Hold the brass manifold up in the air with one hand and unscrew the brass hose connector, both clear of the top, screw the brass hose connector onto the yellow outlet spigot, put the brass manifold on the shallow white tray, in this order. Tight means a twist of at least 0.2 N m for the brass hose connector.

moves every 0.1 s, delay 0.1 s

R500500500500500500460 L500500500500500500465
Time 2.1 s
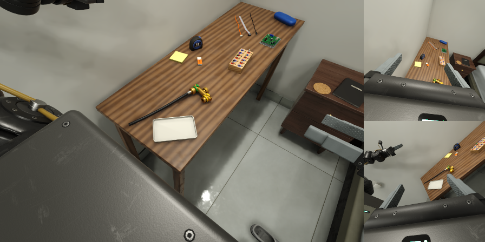C554 R566575302435519573573543553110e636602211 L458547387544530585588505453110e375504297

R502501499498500501460 L500505502499500501500
R504503498496500504460 L500512505498501501500
R507506496493501507460 L501523509497502502500
R510508495490501510464 L501532513495502503500
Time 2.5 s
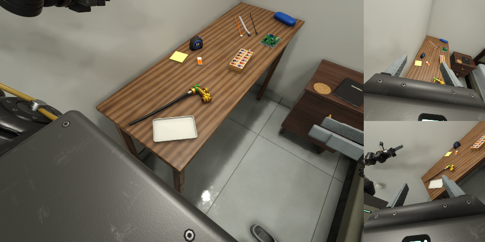C554 R567576301434520573571547552079e636601210 L458551389544532584587505452078e375505299

R514511494486501512500 L501543517493503505500
R518513493483501515500 L501552521492504506500
R519515491481502517500 L502554521492504506500
R519515491481502518500 L502551519492504506500
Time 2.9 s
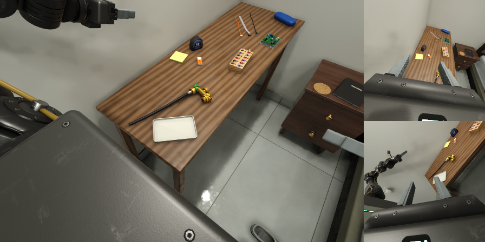C554 R573580298432522570562568539050e637601204 L458568396546542578585506447075e375513310

R519515490481502517500 L503544515493504505500
R519514490481502517500 L505536510494503504500
R519515490481502517500 L508530506495504504500
R519515491481501518500 L510526503496505504500
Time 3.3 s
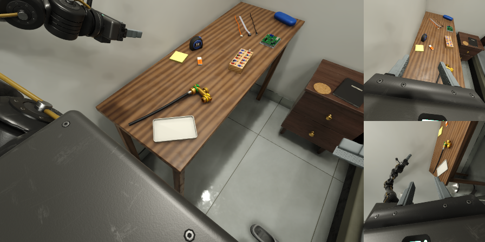C554 R580586295428523566543589516050e638601196 L460585401547552571582506442075e376523321

R519515491481501518500 L511525501497505504500
R519514491481501517500 L513524501497505504500
R519514490480502517500 L514523500496505505500
R519514491480502517500 L514523499496505505500
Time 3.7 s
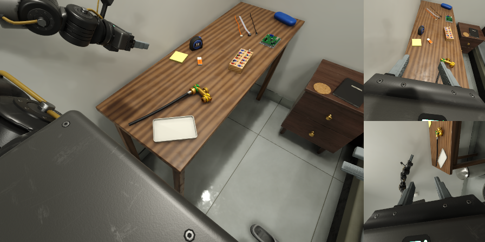C554 R588592291424522561520597490050e638600191 L465595402549558565577507436075e378531327

R519514491481502517500 L514523499497506504500
R519514491481501517500 L515523499497506504500
R518514491481501517500 L514523499497506504500
R518514491481502517500 L514523499497506504500
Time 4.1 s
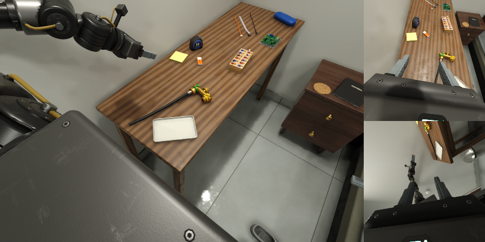C554 R596598287420519557497593463050e638600187 L470604402550564558571509430075e381541334

R519514491481502517500 L514524499496506505500
R519513491481502517500 L515525499496507505500
R518512492482501516500 L519527498496508506500
R516511493485501514500 L523529496496510507500
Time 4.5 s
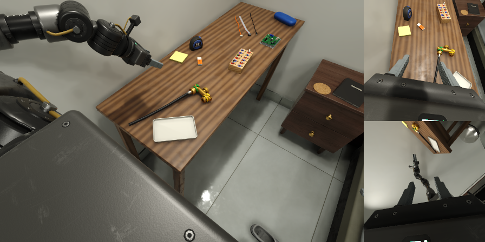C554 R603603284418515555475577441050e638599186 L476615402550570550563509423075e385554339

R512508495488501511500 L532529492496515510500
R508506496491501508500 L541528487495520514500
R505504498495500505500 L550525481495525517500
R503502499498500502500 L554519478496528519500e573521537
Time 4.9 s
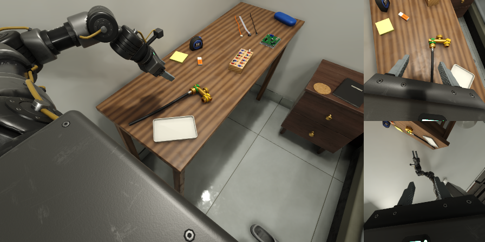C554 R608606282416512554464562430050e639599186 L490626398549581534542512410075e398572347

L553514478497530520500e575499537
L547509481499530521500e575482534
R500500499 L540506484501530522500e573474528
L534503487503530522500e571464522
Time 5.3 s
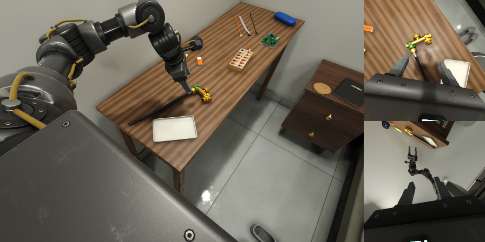C554 R608607282416511554463561430050e638599186 L510632390534593513499515401075e426575362

R500500500 L531501491504529522500e571456516
L529500494506528523500e575452509
L526500499508527524500e576455500
L523499506510526525500e579461492
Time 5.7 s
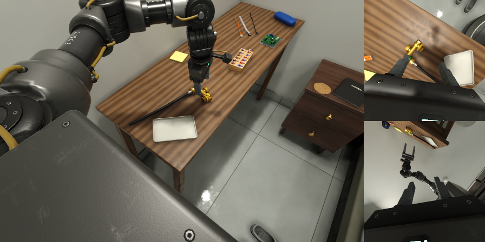C554 R608607282416511554463561430050e639599186 L523632386509599511456513411075e455559369

L521500511511524525500e580466483
L521501514512523525500e580473475
L518510513511519520500e569485473
L513523509508514514500e551503477
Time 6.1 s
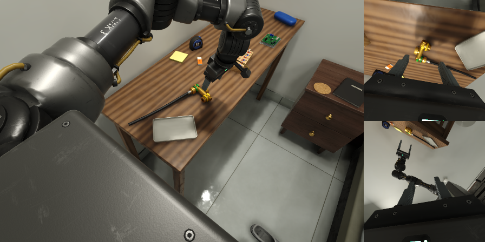C554 R608607282416511554463561430050e638599186 L531633391481595527426504433075e486545363

L505531505504508508500e529515486
L501529502
L499519500
L499509499501500500500
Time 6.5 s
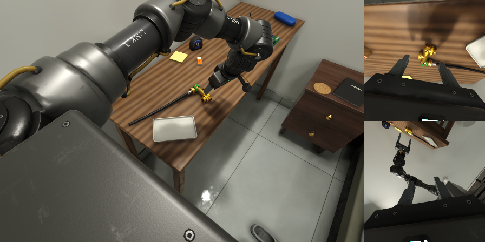C554 R608607282416511554463561430050e638599186 L534643393475591533420500440075e501548357

hold
hold
hold
L497504504499500500481
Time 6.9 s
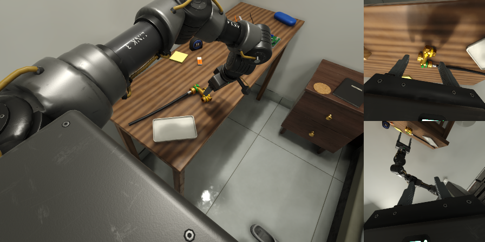C554 R608607282416511554463561430050e638599186 L533644393474590534420500441075e501550357

L494507508
L490510514500499499500
L487513517
L487517518
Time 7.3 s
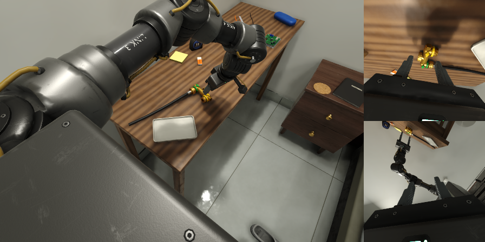C554 R608607282416511554463561430050e638599186 L531647397475591534420500440056e500552357

L488519516
L491519513
L493519509
L495516506500500500500
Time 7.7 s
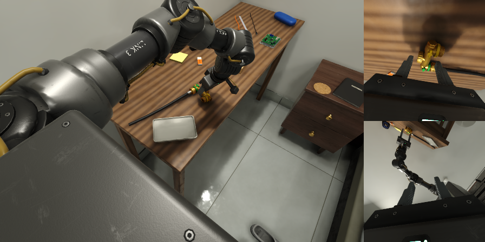C554 R608607282416511554463561430050e638599186 L526654403475591534420500440056e498557358

L496514505
L497510504
L498508503
hold
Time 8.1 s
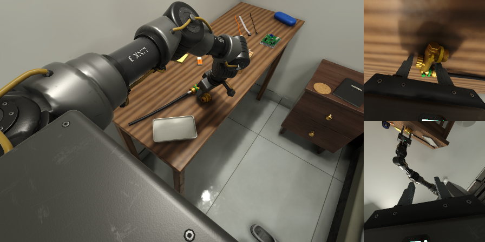C554 R608607282416511554463561430050e638599186 L525660405475591533420500440056e499562357

hold
L500500500
L500500500500500500460
L500500500500500500460
L500500500500500500460
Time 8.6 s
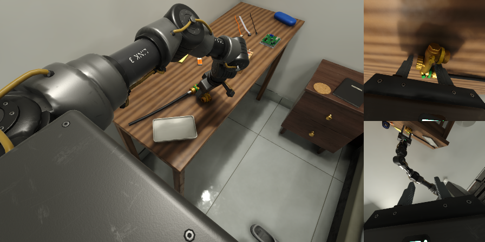C554 R608607282416511554463561430050e638599186 L525660405475591533420500440056e499563357

L500500500500500500460
L500499500500500500464
hold
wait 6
R500500500500500500497 L499490500
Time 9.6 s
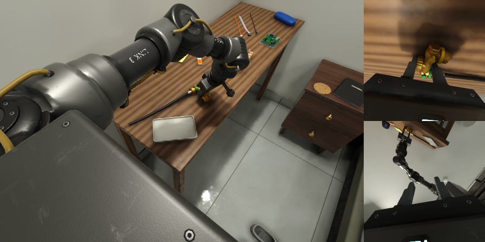C554 R608607282416511554463561430050e638599186 L525660405475591533420500440036e499563357

L499481500
L500469500
L500460498
L501448499
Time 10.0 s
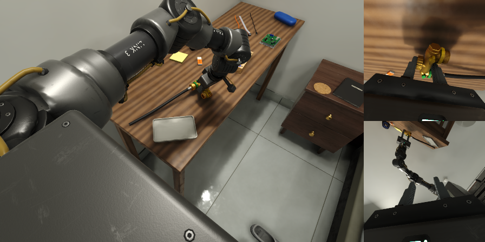C554 R608607282416511554463561430047e638599186 L525652405475591534420500440036e497558358

L501442496499498499500
L506446486495493493500e483459505
L513456473491488486500e478463506
L518472463488484481500e472475508
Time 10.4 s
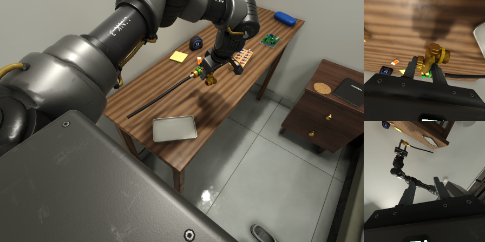C554 R608607282416511554463561430047e638599186 L527632402479593529424503435036e492542361

L522484458486481478500
L523493456485480477500
L524495456484480476500
L524496456484480476500
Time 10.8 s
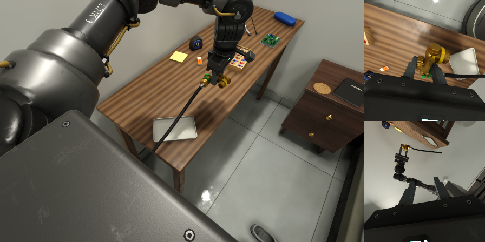C554 R608607282416511554463561430047e638599186 L535626385504599510445510417036e479536365

L524497457484480476500
L525496457485480476500
L526495457485480476500
L525493458484480476500
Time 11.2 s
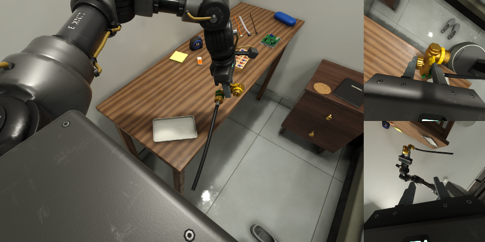C554 R608607282416511554463561430047e638599186 L545624369535593496473506404036e463545368

L524491459484480476500
L524490459484480475500
L524489460485480475500
L524490459485480475500
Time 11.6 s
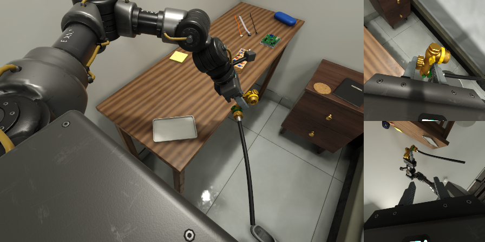C554 R608607282416511554463561430047e638599186 L555621353565575493500491400036e451557369

L523489460485480475500
L522489461484480475500
R499500500 L522488462484480475500
R496504505499501501500 L521488462485480475500
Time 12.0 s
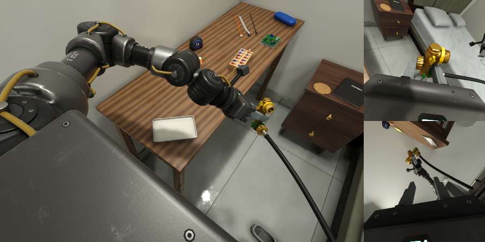C554 R608607282416511554463561430047e638599186 L565617338587549502520468407036e446575366

R493509511499503503500 L520488463485480476500
R489516519498505506500 L516491468486482479500
R485520525497507508500 L513493475488484482500
R478524529495511513500 L509495482491487486500
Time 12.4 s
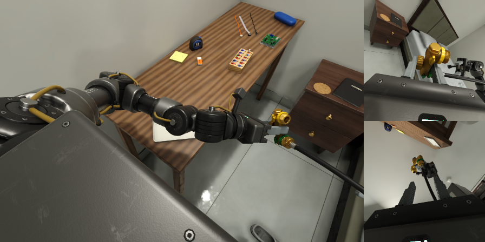C554 R605611287418508557457557430047e636603188 L572613324596523518528445421035e451605352

R472525528493516517500 L506497487494490490500e514544456
R468519517491521523500 L503498492497495494500e509523475
R470509503489524526500 Le503509489
R472503494489526528500e424549457 L499499499499499499500
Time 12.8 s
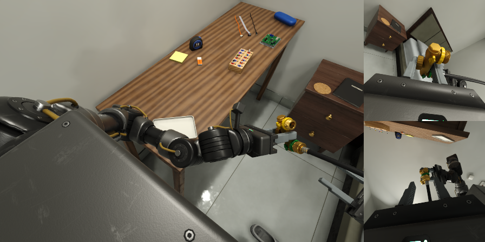C554 R594620296432496574430536438047e621620187 L575612320595514527529437428036e456623336

R475499493489527528500e419540462
R477496497489526528500
R479492501490525527500 L500500500500500499500
R481491504491523525500
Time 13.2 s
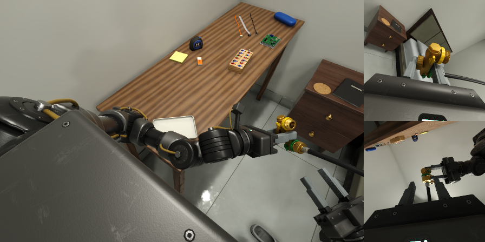C554 R584619295466490593406496465047e592637172 L575612320595514527529436429036e456624335

R485491504492519521500
R489493503494514516500
R492496502496510511500
R496498501
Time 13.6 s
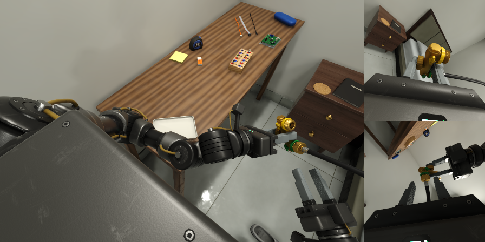C554 R579616296491495599406468490047e567643171 L575612320595513527529436429036e456625334

hold
R500500500500500500500
hold
hold
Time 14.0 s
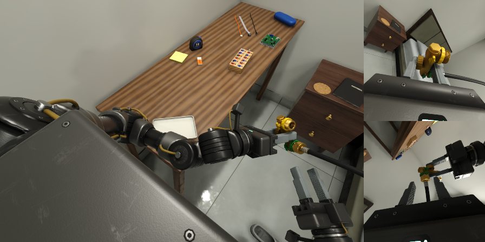C554 R578616296495495600407465493047e562643172 L575612320595513527529436429036e456625334

R500497504500500500497
R500495508
R501493514
R502492517
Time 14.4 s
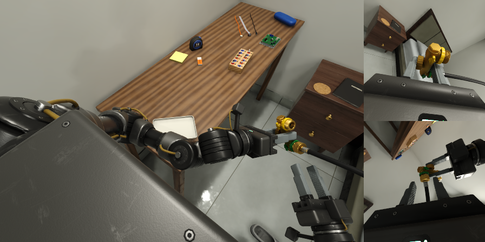C554 R578615298495495600407465493044e562644174 L575612320595513527529436429036e456625334

R502491520
R502491520
R502493517
R501495515
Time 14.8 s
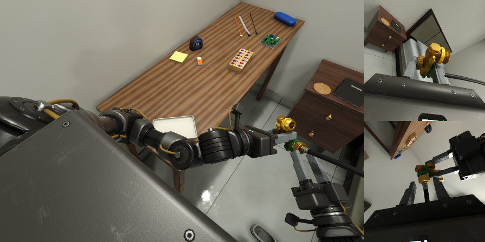C554 R579612306495495600407465493044e565645183 L575612320595513527529436429036e456625334

R500498511
R500499508500500500460
R500500504500500500460
R500499502500500500460
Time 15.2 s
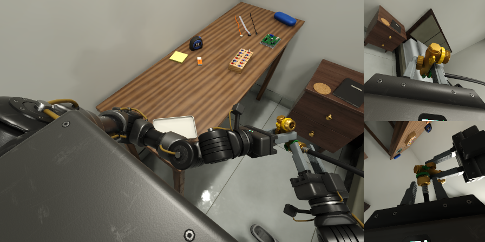C554 R579611310494495600407465493033e565645188 L575612320595513527529436429036e456625334

R500500500
hold
R499500499501498497500
R498500499502495494500
R497500499503492491500
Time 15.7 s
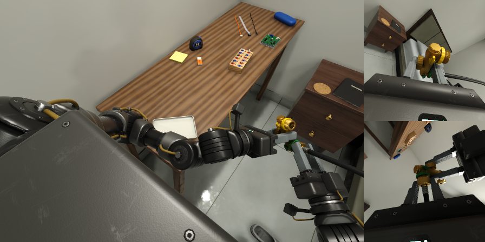C554 R579611310494495600406466492030e566645189 L575612320595513527529436429036e456625334

R497500499504490489500
R497500499505488487500
R497499499506487486500
R497499500506486485500
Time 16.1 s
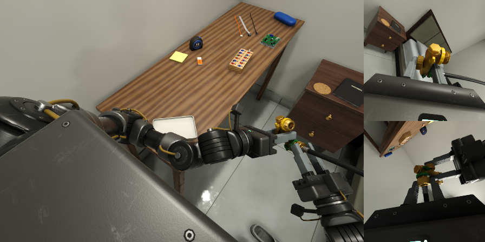C554 R579611310481492598404479480031e576644188 L574612320595512528529436429036e456625334

R497499500506486485500
R497499500505486485500
R497500500505487485500
R497500499506486485500
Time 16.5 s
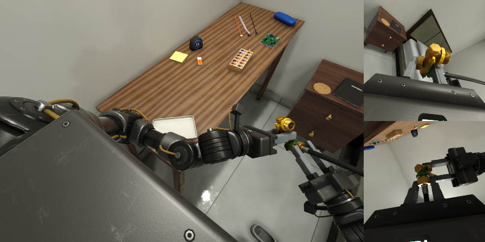C554 R578611310462489592407500462030e590640190 L574612320595513528529436429036e456625334

R497500499506486485500
R498500499505487486500
R498500499504489488500
R498500499503493493500
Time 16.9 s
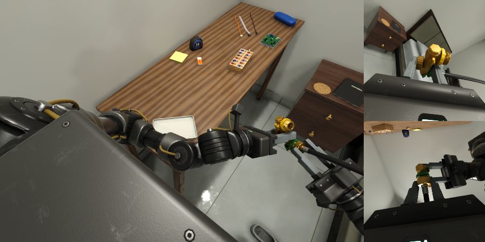C554 R578611310445492583417521448030e602634194 L574612320595513528529436429036e456625334

hold
hold
R498500500501496496500
R498500500503492491500
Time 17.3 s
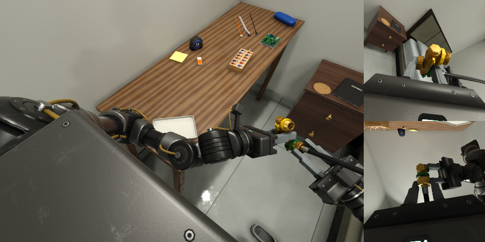C554 R578611310440493580422527444030e606632196 L574612320595513527529436429036e456625334

R498500500506487485500
R497501499507483481500
R497501498509478476500
R496501498511474471500
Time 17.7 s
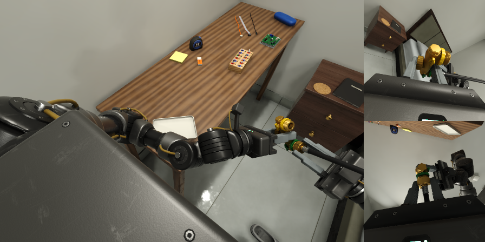C554 R577611309427500569438544435030e616625202 L574612320595513527529436429036e456625334

R497501498512471468500
R497502498512471468500e539433547
R497502498512472469500e534426544
R498502498513472469500e527421543 L500499499500501500500
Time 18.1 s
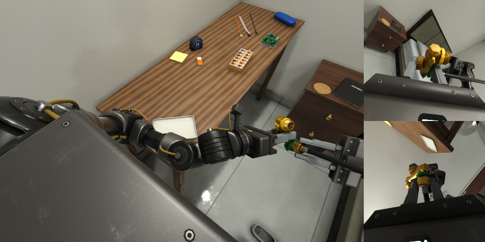C554 R576612308411524540488571430030e632603219 L574612320595513528529436429036e456625334

R499502498513471468500e516420543
R500502498513471468500e507421542
R500502499513472469500e498427538
R501502499513472469500e491430535
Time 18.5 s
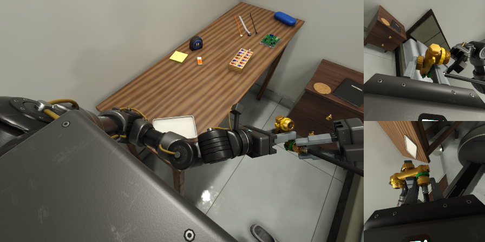C554 R577613307419557513545574450030e639572236 L574612320595513527529436429036e456625334

R501501499513472469500
R502501499513471468500e479438531
R502501499513472469500
R503500499512472470500e475452524
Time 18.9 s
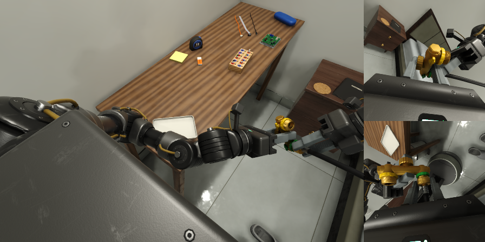C554 R578613307448586499585551488030e634547249 L574612320595513527529436429036e456624334

R503499499511475473500e474456520
R503498500509479477500 L501499500
R502499500507484483500
R502499500505489488500
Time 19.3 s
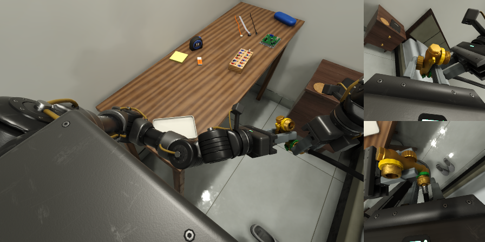C554 R579613307484599502596515525030e624529257 L575612320596513527528436429036e456624335

R502499500503494494500
Re497495501
hold
hold
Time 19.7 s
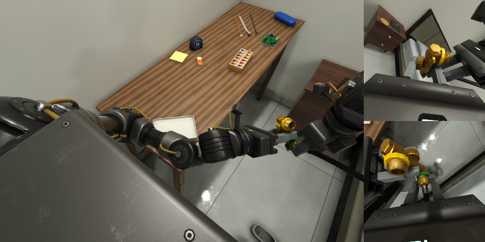C554 R580613307495600505593503535030e621526259 L575612320595513527529436429036e456624334

hold
R499500500500500501513
R499501500499502502500
R499500499498505506500
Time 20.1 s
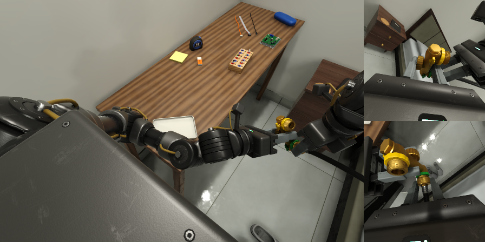C554 R580614307495600505593503535037e621526259 L575612320595513527529436429036e456624334

R498499498496509511500
R499498497493516518500
R499497497490522524500
R498497497487529532500
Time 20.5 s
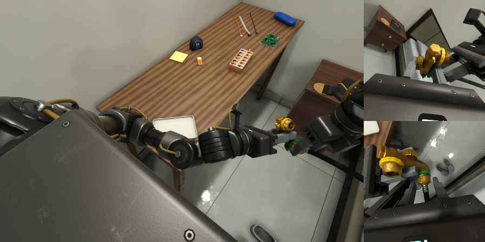C554 R579613306477597500596522519043e625529256 L575612320595513527529436429036e456624335

R497496497485535538500
R497496498484538542500
R497496500484537542500
R497497501483538543500
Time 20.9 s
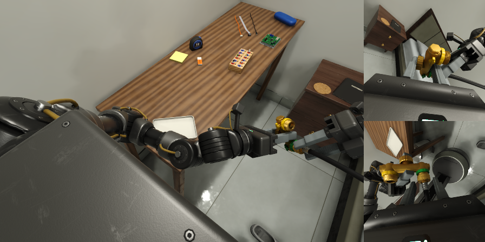C554 R578612306432573504569565468043e638547243 L575612320595513527529436429036e456624334

R498496502483538542500
R499496502484538542500
R499496503484538542500
R500496503484538542500
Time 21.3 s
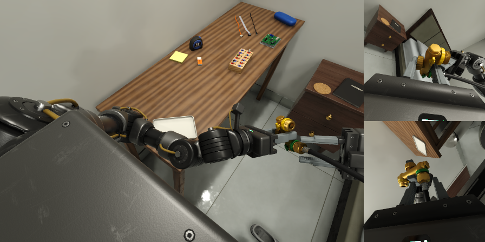C554 R577611307411531534500573432043e644577221 L575612320595513527529436429036e456624334

R501496503484538543500e476566434
R502497503484539543500
R502497503484539543500
R503497502484539543500
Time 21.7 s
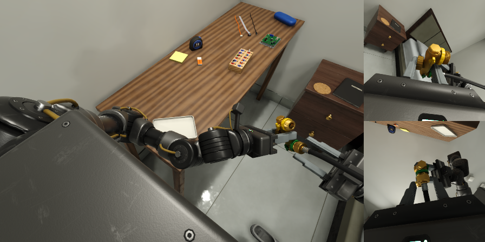C554 R578610308432498573431537437043e636603196 L575612320595513527529436429036e456624335

R503498502484539543500
R504500504484539543500 L499499500
R503502504484538541500
R502503503486532535500
